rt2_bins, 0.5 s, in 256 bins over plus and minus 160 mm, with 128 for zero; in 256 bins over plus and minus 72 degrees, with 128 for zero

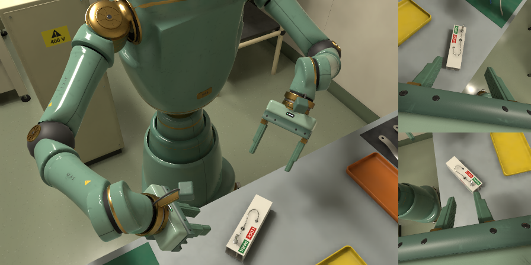R 557 -317 1012, 11 67 -74, 99 -14 2, 34. L 518 -81 996, 22 -67 -71, -94 -35 4, 80. Camera 827 -511 1645, -54 39 -75, 59 81 0

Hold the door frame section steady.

0 160 158 75 126 130 163 177 159 77 74 142 132 131 70
